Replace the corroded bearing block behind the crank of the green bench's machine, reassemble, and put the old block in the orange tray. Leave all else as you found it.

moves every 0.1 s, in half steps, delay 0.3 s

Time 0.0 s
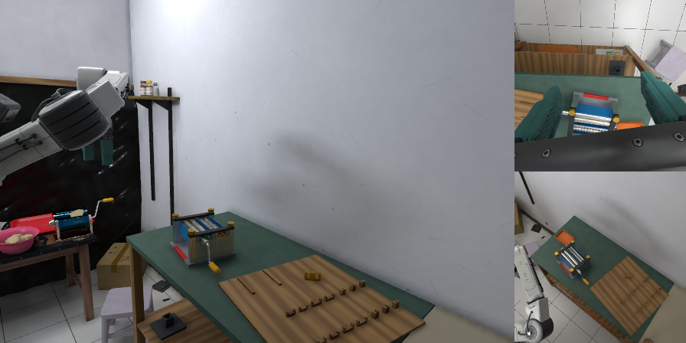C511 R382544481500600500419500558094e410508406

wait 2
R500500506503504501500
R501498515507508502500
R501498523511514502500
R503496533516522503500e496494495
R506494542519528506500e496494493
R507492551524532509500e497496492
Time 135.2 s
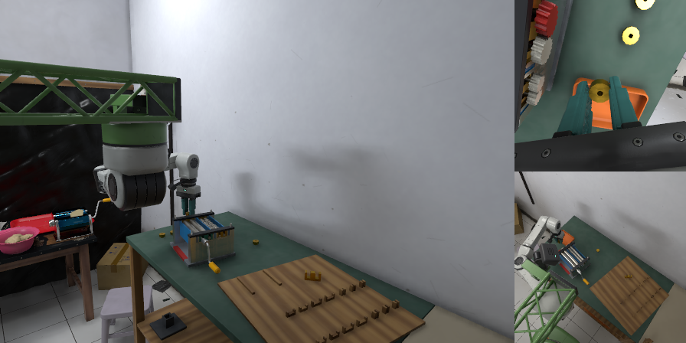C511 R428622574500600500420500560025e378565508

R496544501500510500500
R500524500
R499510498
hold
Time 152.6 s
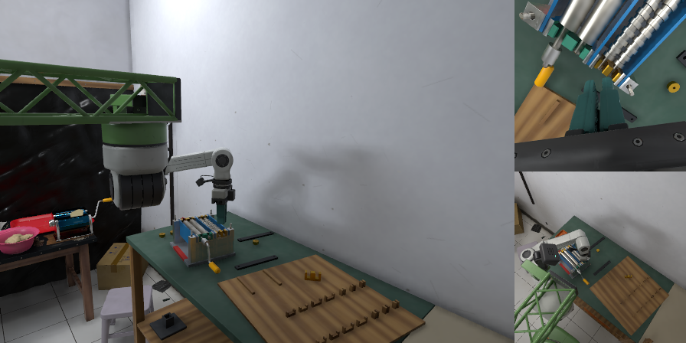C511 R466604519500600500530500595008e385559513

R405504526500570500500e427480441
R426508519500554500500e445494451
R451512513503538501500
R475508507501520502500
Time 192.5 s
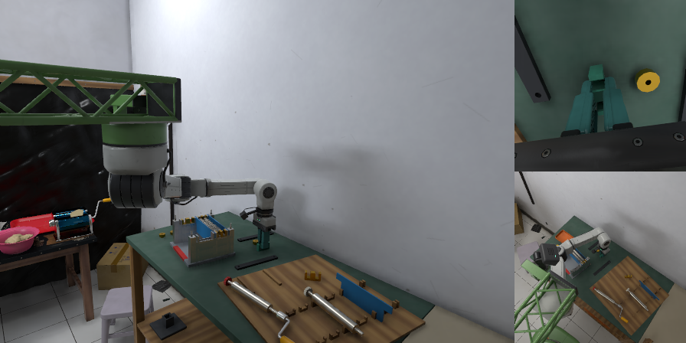C511 R511637540500600500447500585014e431574521

hold
R500500500500500500500
hold
hold
hold
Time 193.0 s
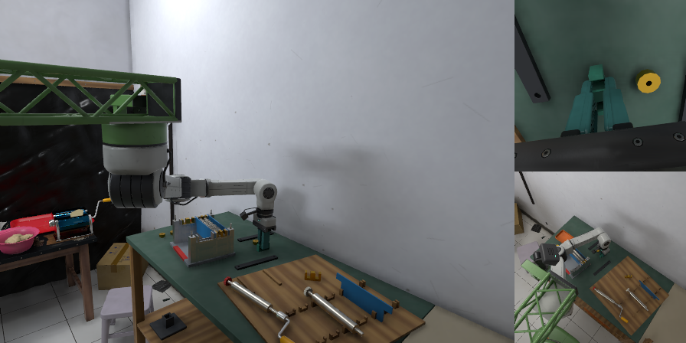C511 R511637540500600500446500584014e431574521

hold
hold
R499488498
R499470498
R509458484500506500504
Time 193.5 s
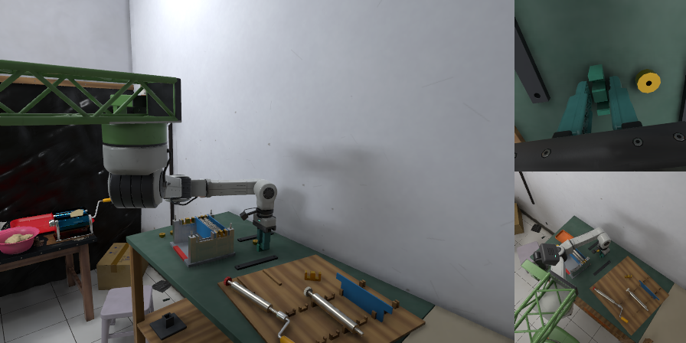C511 R511637540500600500447500585025e431574521

R530456458500516500500
R547466435500522500500
R556478424500526500500e549486500
R560488416500530500500e556488498
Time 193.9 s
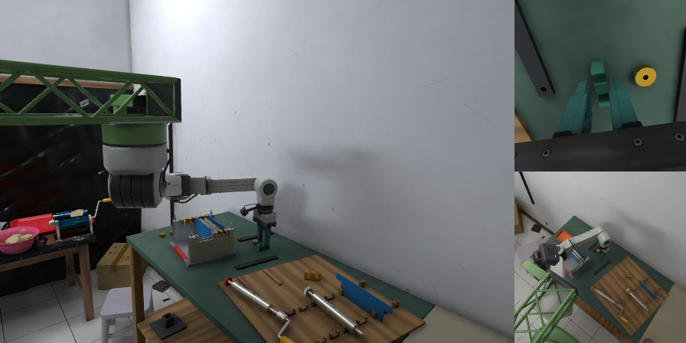C511 R513631537500600500449500586025e433571522

R559490414500530500500e559496492
R560490416500530500500e562498489
R560490416500530500500e568492487
R560490416500530500500
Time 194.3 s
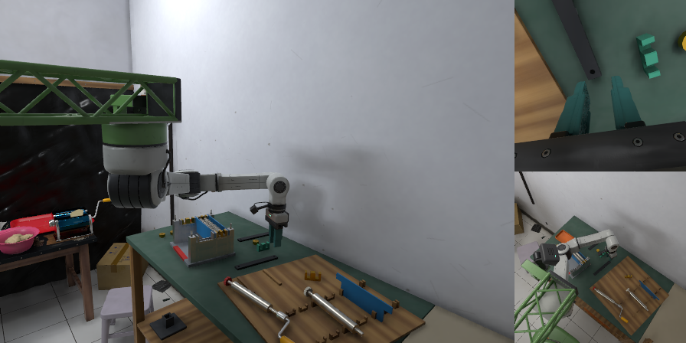C511 R525626521500600500468500595029e444569522

R560490416500528500500
R561490418500528500500
R559490418499528498500e571492473
R549494428499526498500e561490475
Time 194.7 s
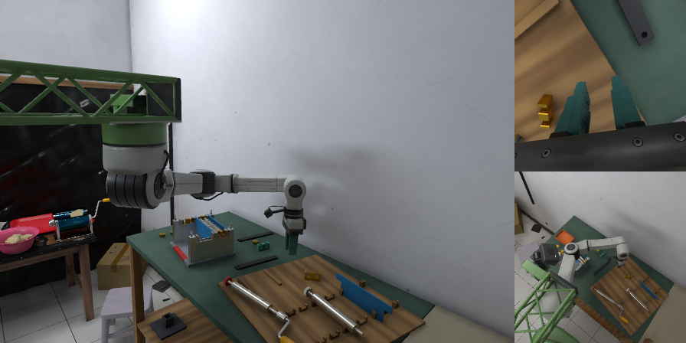C511 R538624503500600500489500599029e459567518

R537502447500518500500
R523506469500510500500
R508504487
R501500497
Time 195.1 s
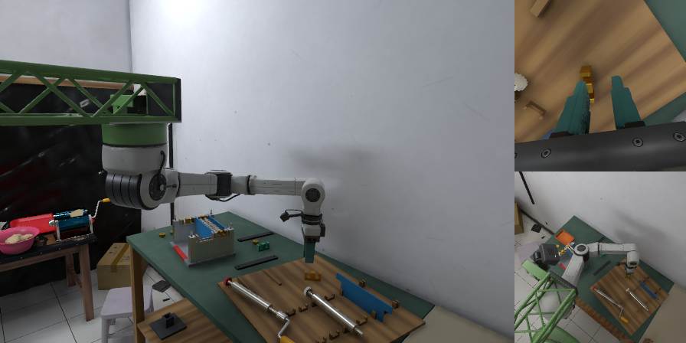C511 R549623487500600500509500600029e472566513

hold
hold
R498518501498504501500
R497534499
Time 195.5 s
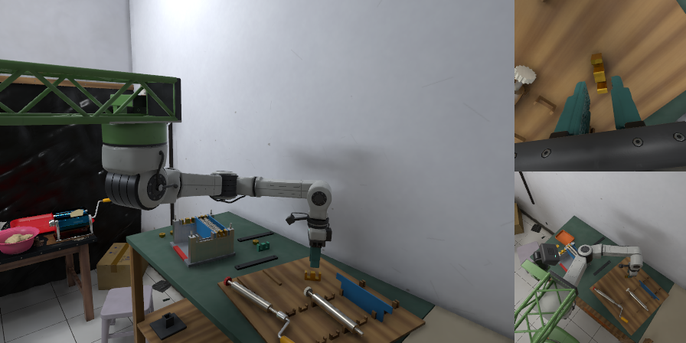C511 R552624484500600500511500599029e474567512

R498540501
R500534500500502500500
R498530501
R499526498
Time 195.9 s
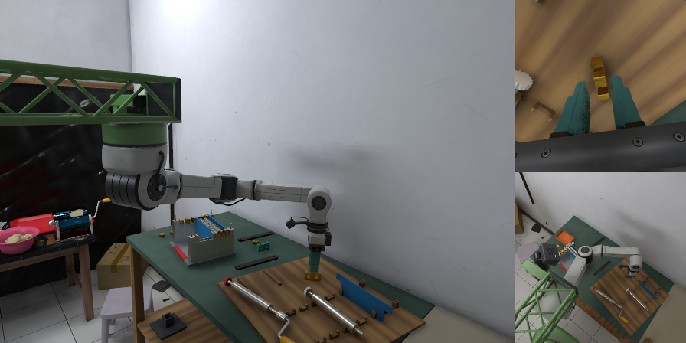C511 R551629484500600499513501599029e473570511

R500516500
hold
hold
R500498500500500500471
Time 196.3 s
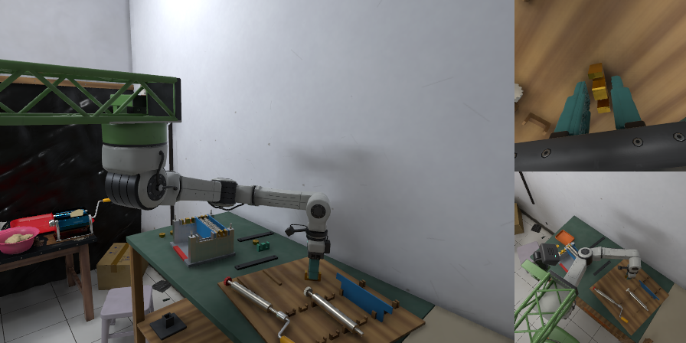C511 R551635484500600499514501599029e473573510

hold
hold
hold
hold
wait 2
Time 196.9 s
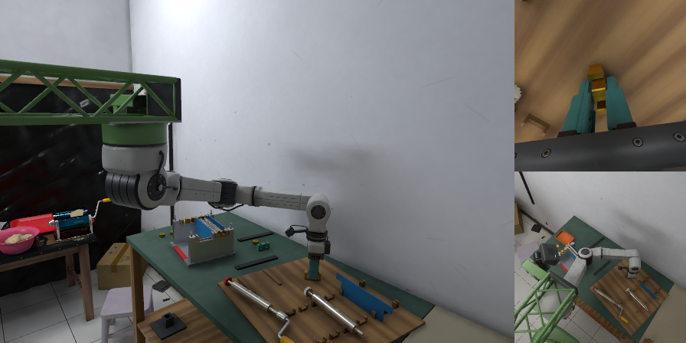C511 R551635484500600499514501599014e473573510

hold
R500482500
R494462502500498500500e495476510
R471446508500494500500
R444444515500488500500
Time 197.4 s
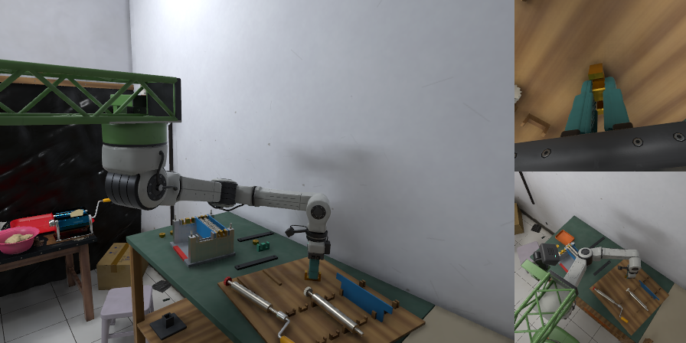C511 R551634484499600499514501599014e473572510

R417452524500482500500
R402464529500480500500e406490539
R397468531500478500500
R394468530500478500500
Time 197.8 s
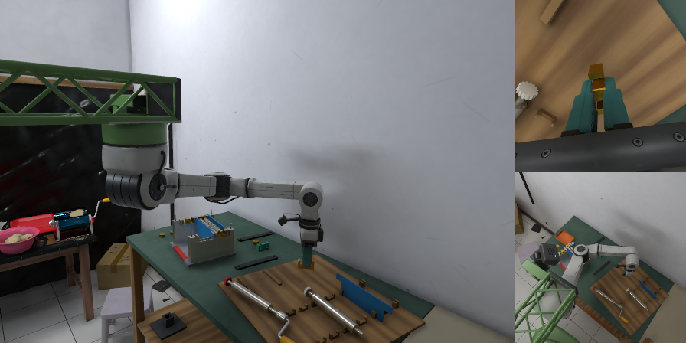C511 R540623487500600500506500600014e463568517

R394470530499478503500
R395470532499478503500e395490515
R397470531498478501500e391488508
R395470532500478500500e389468504
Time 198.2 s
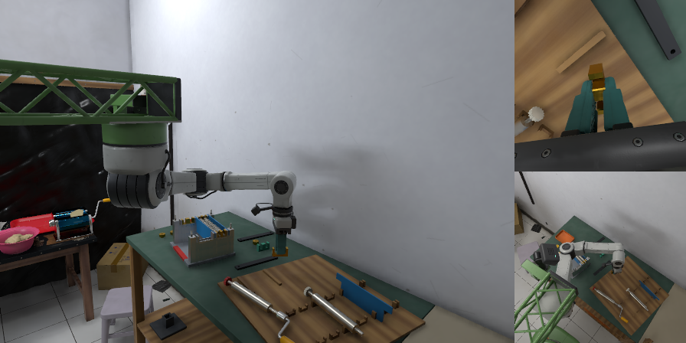C511 R518617494501600500490500599014e441567522

R394470530501478502500e386456499
R394470530501478502500e384464489
R397470531498476501500e387478478
R397470531498478501500e385502468
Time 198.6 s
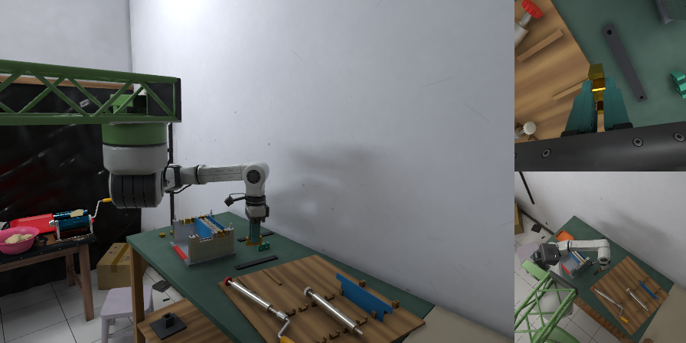C511 R496611501500600500474500596014e417561523

R395468532500478500500
R396472530501478502500
R408484527501480502500
R426498524500484500500
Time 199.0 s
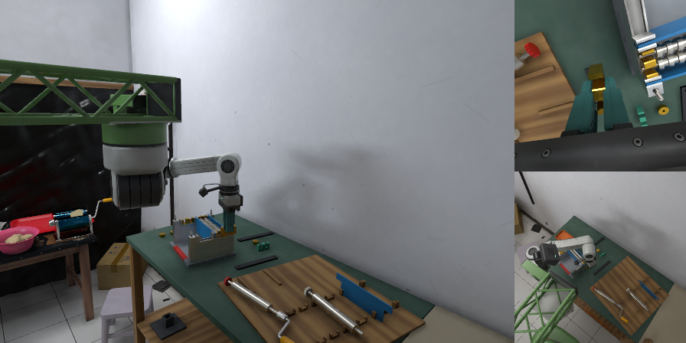C511 R473604507501600500458501591014e392560517

R456520513e454496469
R484534503e483496487
R498524501501500502500
hold
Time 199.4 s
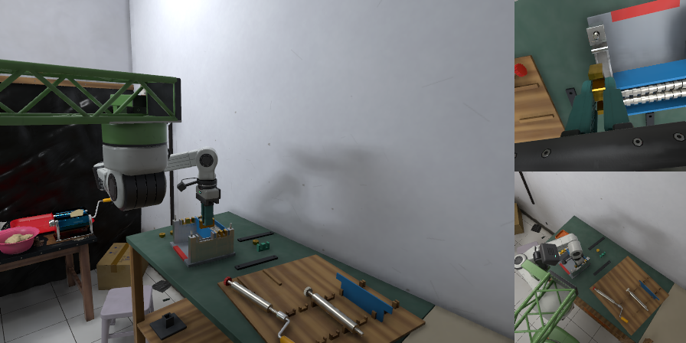C511 R458604512501600500448501585014e376560507

R500500500
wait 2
R500508500500498500500
R502516499
R502520499
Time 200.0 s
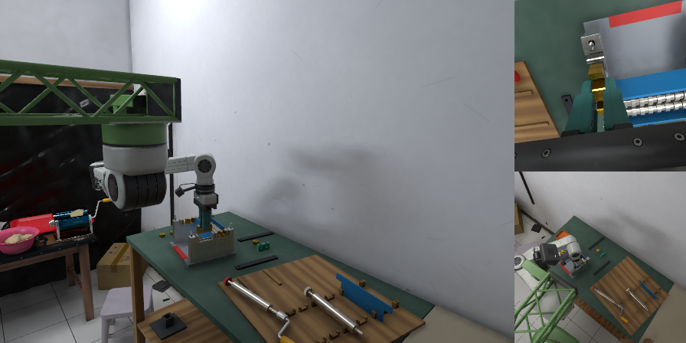C511 R457607512500600500448500585014e376560507

R500520500
R500522500
R500520500
R500518500
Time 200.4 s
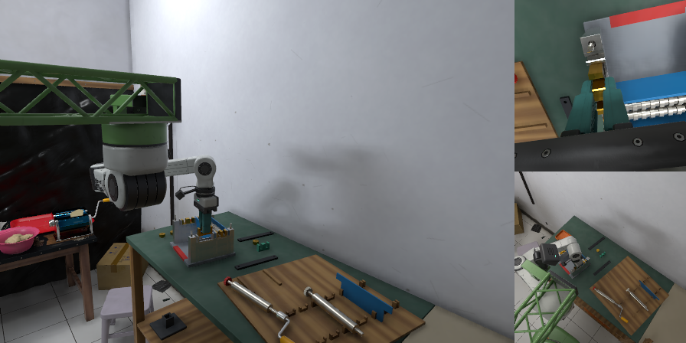C511 R458611512500600500447500585014e376562507

R500516500
R500510500
hold
hold
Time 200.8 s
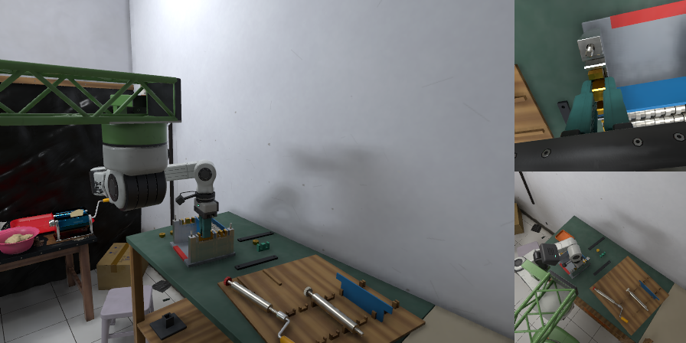C511 R458616512500600500447500585014e376565506

hold
hold
R500500500500500500512
hold
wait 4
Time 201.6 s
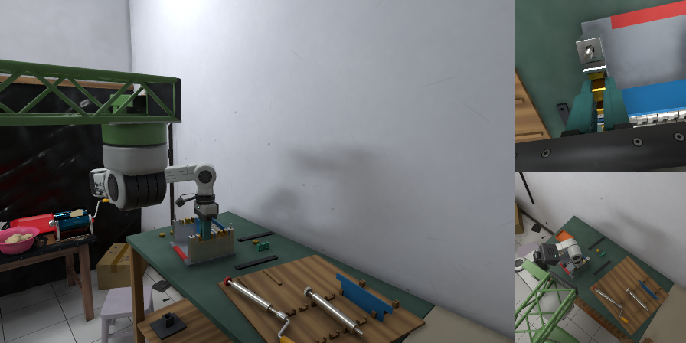C511 R458617512500600500447500585015e376566506

R500496500
R500478500
R501456497
R515442488500508500500
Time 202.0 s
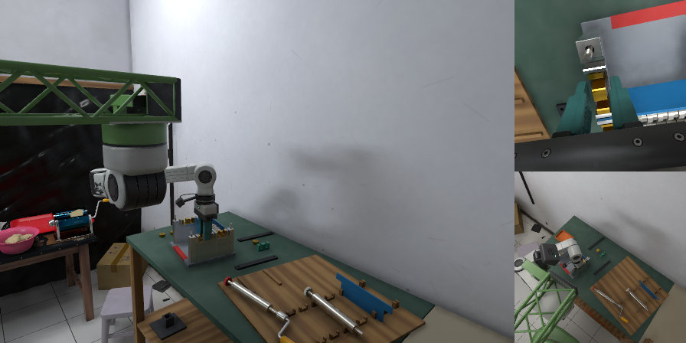C511 R458616512500600500447500585026e376565506

R536442475500518500509
R560468458500530500500
R578500444498538501500e587492548
R587516438498542501500e599498548
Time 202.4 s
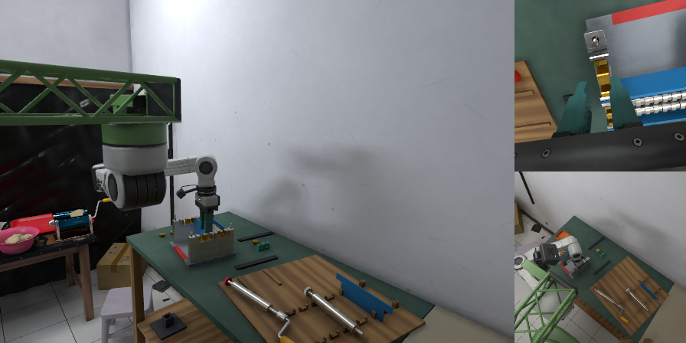C511 R461606510500600500452500588026e380560510

R587516438500544500500
R586518437500544500500e614502537
R589518438499542498500e618488529
R587516438499542498500
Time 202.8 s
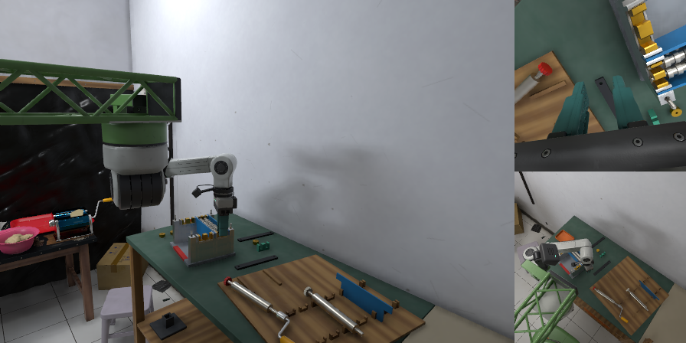C511 R479607497499600500480500598035e400559520

R587516438500542500500
R586518437500544500500
R587516438499544498500
R587516438499542498500e614502486
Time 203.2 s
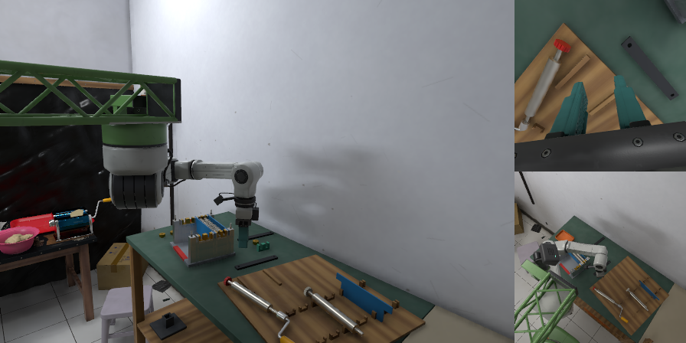C511 R497611484499600500512500599035e426558525

R587516438500542500500
R587516438500544500500
R587518438499544498500
R587518438499542498500e598502460
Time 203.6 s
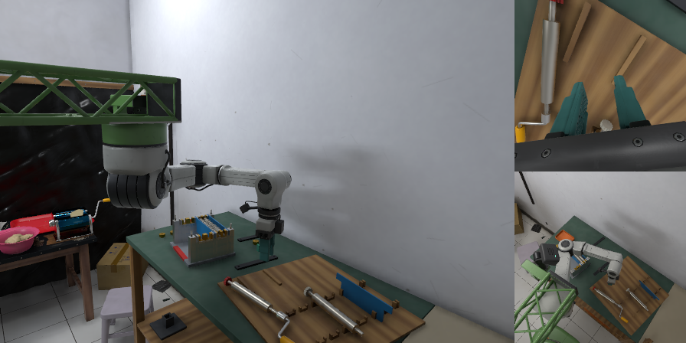C511 R516615471499600500543501590035e452559522

R585516439499542498500e594498455
R585516439499542498500e589500450
R582516442501540497500
R565518454501532497500
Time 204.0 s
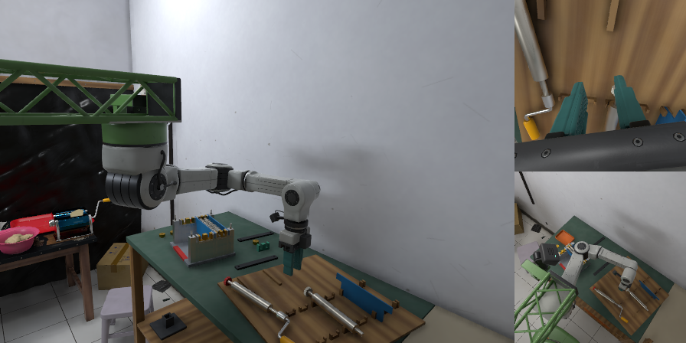C511 R535618458499600500570501572035e474560513

R545518470499522498500
R521512487500512500500
R507504496
hold
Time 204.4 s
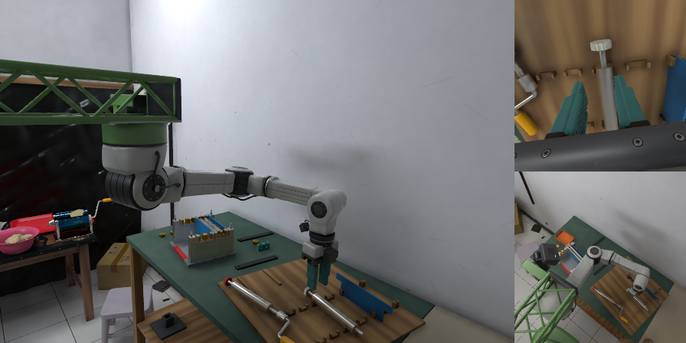C511 R549622448499600500585501553035e488562503

R500498500
hold
hold
R498498501
hold
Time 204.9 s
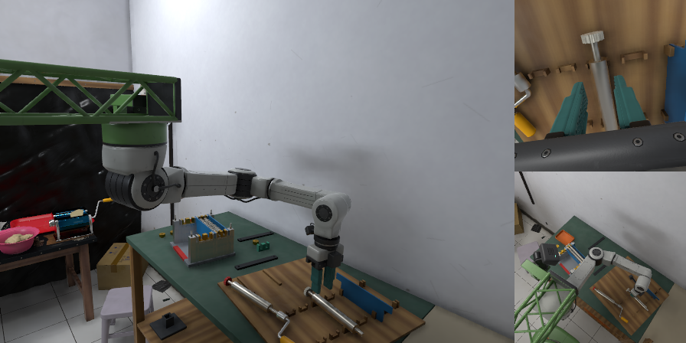C511 R550623447499600500586500551035e489562502

R498498501
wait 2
R500500500
R507504491
R518508473499498498500
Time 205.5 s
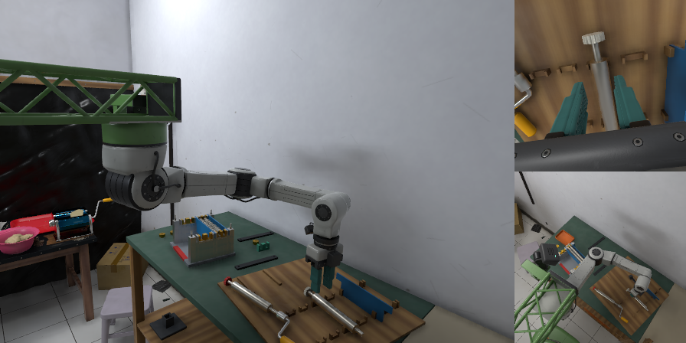C511 R549623447499600500586500551035e489562503

R526516457
R531526454500498500500e538510462
R526534464500498500500e531512466
R512534481
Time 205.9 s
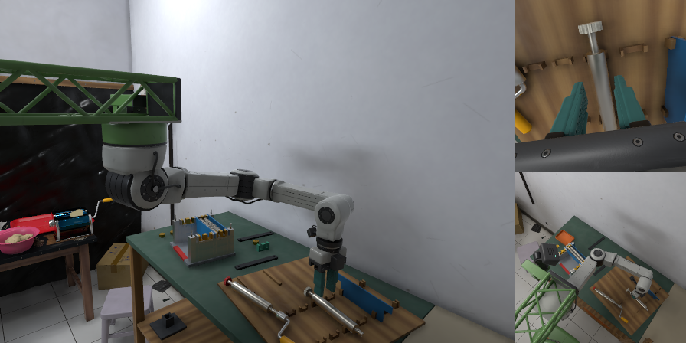C511 R553625442500600500585500552035e493563499

R502532495
R500532500
R500522500
R500510500
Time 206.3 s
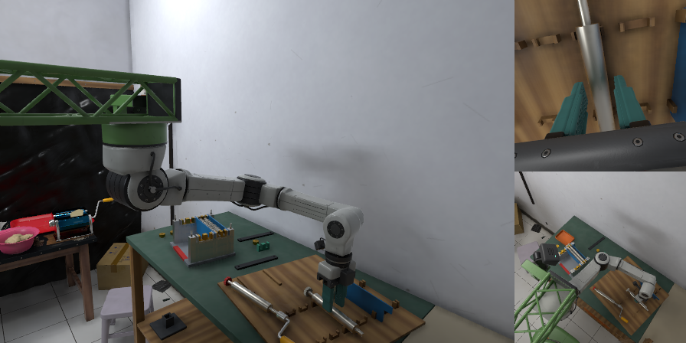C511 R556632438500600500585500553035e496567494

hold
hold
R498498501500500500465
hold
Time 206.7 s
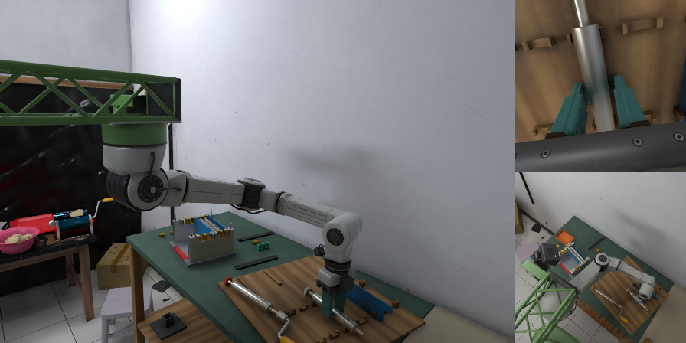C511 R556635438500600500585500553035e496568494

hold
hold
hold
R503500501
hold
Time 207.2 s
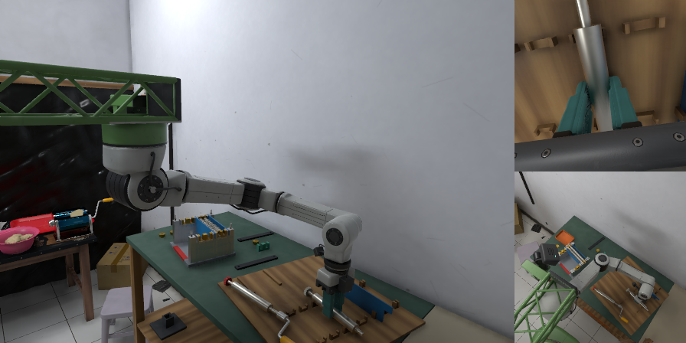C511 R556635437500600500585500552025e496568494

hold
R503482501
R501460504
R487438513e487466524
R467430528501500497500e471460540
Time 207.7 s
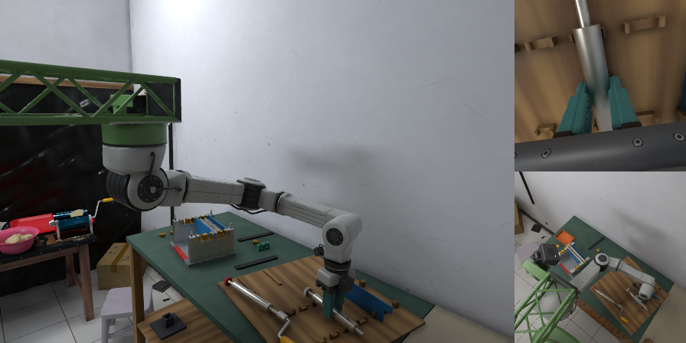C511 R556634438500600500585500553024e496568494

R446440552502500495500e446464559
R430460566502500495500e426476568
R422470575502500495500e413480568
R420470576504500494500e406482564
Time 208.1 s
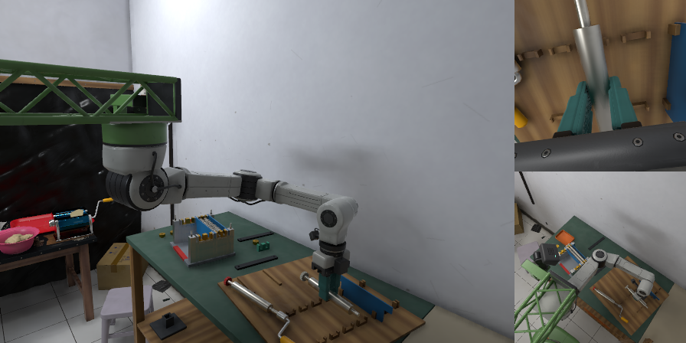C511 R550621444503600501585497553024e490561502

R420470576505500496500e400480560
R420470576505500496500e396480553
R421470578504500494500e390480544
R421470578502500495500e382478539
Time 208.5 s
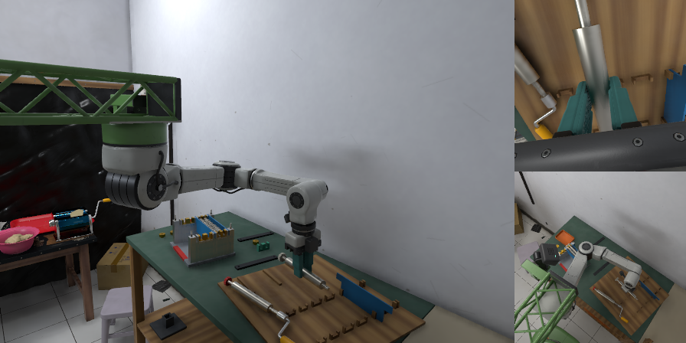C511 R533615460507600503585492553024e470557516

R423470577502500495500
R422470575504500494500
R422470575504500494500e375524507
R423470577504498494500e372540497
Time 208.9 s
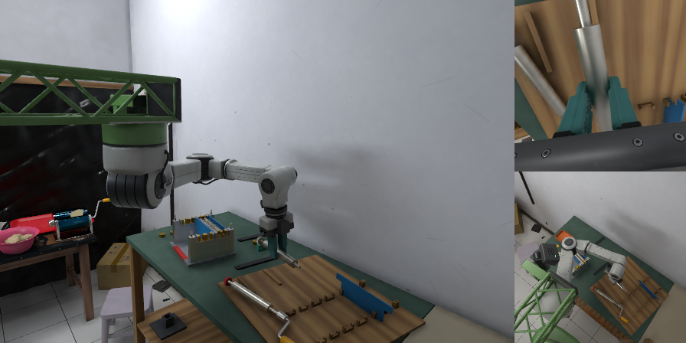C511 R516609476511599506584487552024e445553524

R421474578504498494500
R420476576504500494500e376514479
R420482576502500495500e375520469
R419490577502500495500
